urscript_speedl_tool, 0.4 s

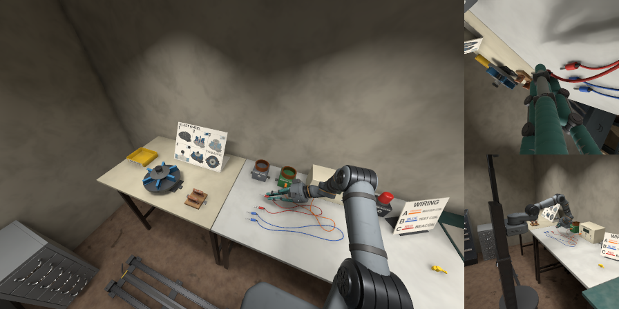R 221 764 540, -76 58 30, 54 82 -21, 16. Base. Camera 842, 0 64 77, 100 0 0

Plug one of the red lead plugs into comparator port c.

speedl(in_tool([0.030, 0.095, -0.154, 0.00, 0.55, 0.40]), a=5)
rq_move(255)
set_base([0.000, 0.000, 0.000])
